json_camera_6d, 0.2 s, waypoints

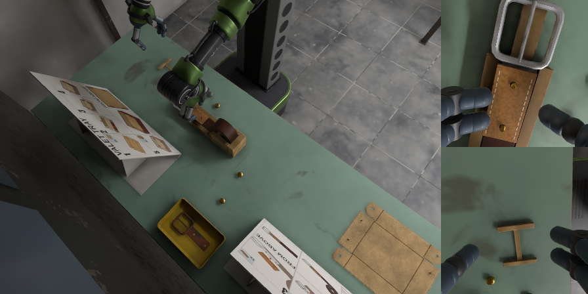R -250 -393 1021, 7 37 93, 69 -69 22, 69, tips 0 -43 145, 12 42 146, -12 42 146. L -87 -129 994, -1 38 92, 54 -77 32, 40, tips 0 29 130, 12 -27 131, -12 -28 131. Base. Camera 903, -6 -38 -92
{"right": {"position": [-0.250, -0.393, 1.021], "rotation": [-0.724, -0.620, 0.303, 0.686, -0.694, 0.220], "gripper": 0.069, "thumb": [0.000, -0.043, 0.145], "index": [0.012, 0.042, 0.146], "middle": [-0.012, 0.042, 0.146]}, "left": {"position": [-0.087, -0.129, 0.994], "rotation": [-0.840, -0.503, 0.204, 0.542, -0.775, 0.325], "gripper": 0.040, "thumb": [0.000, 0.029, 0.130], "index": [0.012, -0.027, 0.131], "middle": [-0.012, -0.028, 0.131]}, "base": [0.000, 0.000, 0.000]}

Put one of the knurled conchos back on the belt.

{"right": {"position": [-0.250, -0.394, 1.020], "rotation": [-0.724, -0.620, 0.303, 0.686, -0.694, 0.221], "gripper": 0.069, "thumb": [0.000, -0.044, 0.145], "index": [0.012, 0.043, 0.146], "middle": [-0.012, 0.042, 0.146]}, "left": {"position": [-0.090, -0.226, 1.022], "rotation": [-0.965, 0.254, -0.064, -0.257, -0.871, 0.420], "gripper": 0.031, "thumb": [0.000, 0.024, 0.128], "index": [0.012, -0.023, 0.130], "middle": [-0.012, -0.025, 0.130]}, "base": [0.000, 0.000, 0.000]}
